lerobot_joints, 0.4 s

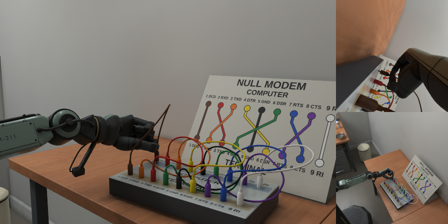R joints 55 -4 98 -25 -17 -54, 371 -522 93, -16 -95 -27, 98 -17 3, 0, tips 22 49 129, 25 63 131, 8 52 84, -13 49 74. Torso joints 695. Base. Camera -465 -399 326, 97 -17 -17, -17 -99 0
{"j1.pos": 54.5, "j2.pos": -3.8, "j3.pos": 98.2, "j4.pos": -24.5, "j5.pos": -17.1, "j6.pos": -54.0, "grip.pos": 0, "thumb_x.pos": 22.2, "thumb_y.pos": 48.9, "thumb_z.pos": 128.9, "index_x.pos": 25.2, "index_y.pos": 62.6, "index_z.pos": 130.9, "middle_x.pos": 8.1, "middle_y.pos": 52.3, "middle_z.pos": 83.6, "ring_x.pos": -13.3, "ring_y.pos": 48.7, "ring_z.pos": 74.4, "t1.pos": 694.7, "forward.pos": 0.0, "left.pos": 0.0, "turn_left.pos": 0.0}

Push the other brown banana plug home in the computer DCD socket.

{"j1.pos": 54.5, "j2.pos": -3.5, "j3.pos": 95.3, "j4.pos": -28.4, "j5.pos": -14.9, "j6.pos": -49.9, "grip.pos": 0, "thumb_x.pos": 24.6, "thumb_y.pos": 65.8, "thumb_z.pos": 118.0, "index_x.pos": 29.0, "index_y.pos": 45.4, "index_z.pos": 119.0, "middle_x.pos": 8.1, "middle_y.pos": 52.3, "middle_z.pos": 77.3, "ring_x.pos": -13.3, "ring_y.pos": 49.8, "ring_z.pos": 69.5, "t1.pos": 694.5, "forward.pos": 0.0, "left.pos": 0.0, "turn_left.pos": 0.0}
